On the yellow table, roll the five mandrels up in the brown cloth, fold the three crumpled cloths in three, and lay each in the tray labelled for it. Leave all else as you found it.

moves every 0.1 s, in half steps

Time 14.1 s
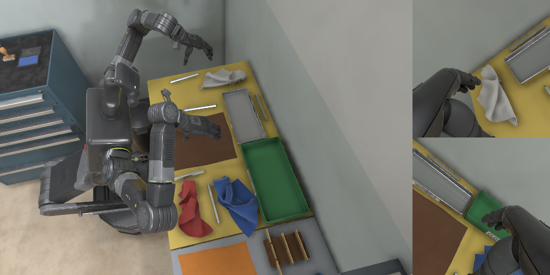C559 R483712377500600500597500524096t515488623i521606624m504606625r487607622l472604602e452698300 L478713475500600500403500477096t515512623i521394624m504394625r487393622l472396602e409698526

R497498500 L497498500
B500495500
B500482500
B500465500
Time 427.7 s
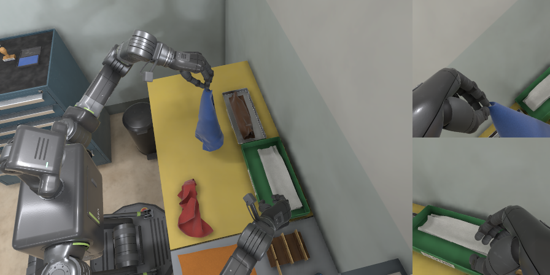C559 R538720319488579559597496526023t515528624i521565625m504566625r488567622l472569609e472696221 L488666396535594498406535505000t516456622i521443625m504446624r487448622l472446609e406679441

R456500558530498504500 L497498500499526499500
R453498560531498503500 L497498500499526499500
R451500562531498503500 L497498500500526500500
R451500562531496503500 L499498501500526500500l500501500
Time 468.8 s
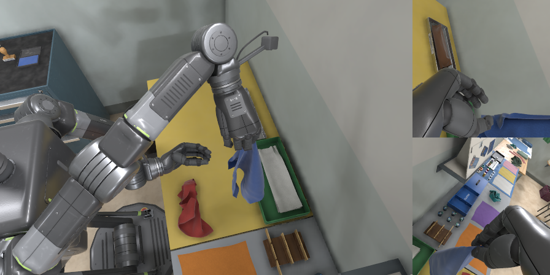C559 R516633325514599504529500404000t515540625i522550626m503548625r488547622l472549609e447614299 L489687341598499479479466408020t515471625i521436626m504435625r487434621l472433609e409724384

L511498492482498504500
L513498490479498504500e499508462
L513498490477496505500e493512448
L516498490477496505500e496510448
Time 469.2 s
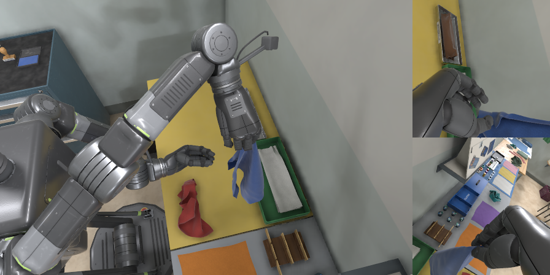C559 R516633325514599504529500404000t515540625i522550626m503548625r488547622l472549609e447614299 L492688340598499481482453413020t515471625i521436626m504435625r487434621l472433609e409726377

L514498489477496505500
L516498490474498505500
L516498490474498505500e517490480
L514498492474496505500e526482495
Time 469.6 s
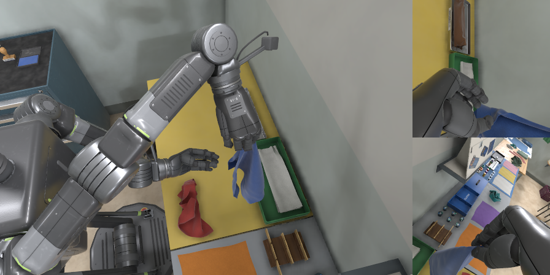C559 R516633325514599504529500404000t515540625i522550626m503548625r488547622l472549609e447614299 L495688338598500483486439422020t515471625i521436626m504435625r487434621l472433609e410726370

L514498492477496505500e533478502
L516498490476496507500e526484495
L516496490474498505500e514492477
L514496489474496505500e502498459
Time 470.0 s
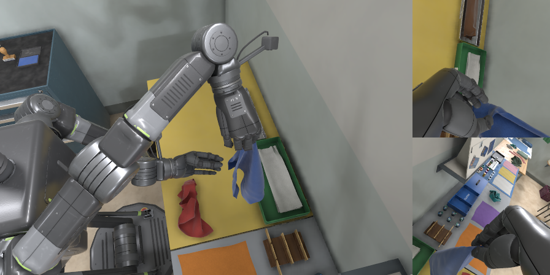C559 R517633325514599504529500404000t515540625i522550626m503548625r488547622l472549609e447614299 L498688337599501485490427433020t515471625i521436626m504435625r487434621l472433609e415723369

L513498490477496505500e495504452
L513498490477496505500e496502450
L511500492480498505500e498502458
L510498493482498504500e497500463
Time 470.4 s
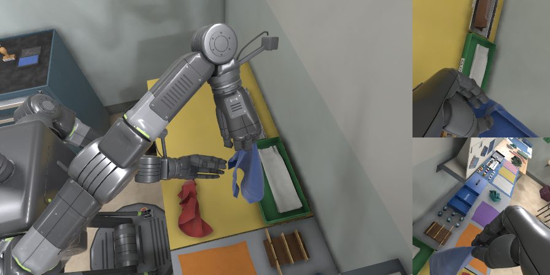C559 R516633325514599504529500404000t515540625i522550626m503548625r488547622l472549609e447614299 L501688335599503487495418444020t515471625i521436626m504435625r487434621l472433609e414723360

L509498494486498503500e497498472
L504498496490498501500e497498480
L501498499
L499498499
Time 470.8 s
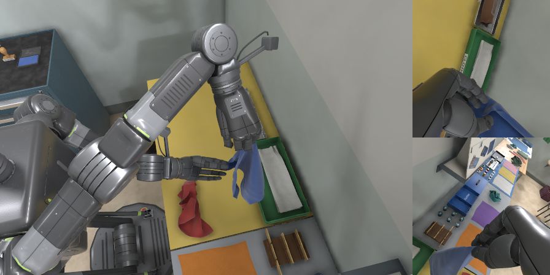C559 R516633325514599504529500404000t515540625i522550626m503548625r488547622l472549609e447614299 L502688334599503488496414449020t515471625i521436626m504435625r487434621l472433609e414723356

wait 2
L501498501
L507500501
L511502503
L514504503500502500500
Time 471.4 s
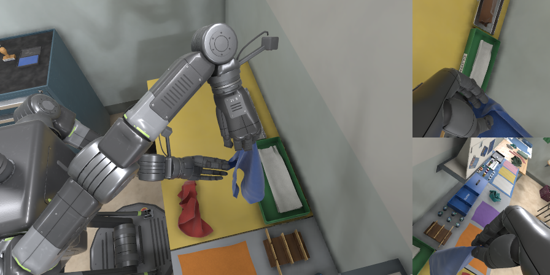C559 R516633325514599504529500404000t515540625i522550626m503548625r488547622l472549609e447614299 L504688335599503488496414448020t515471625i521436626m504435625r487434621l472433609e414723356

L514504506
L514504506
L511502503
L510502501
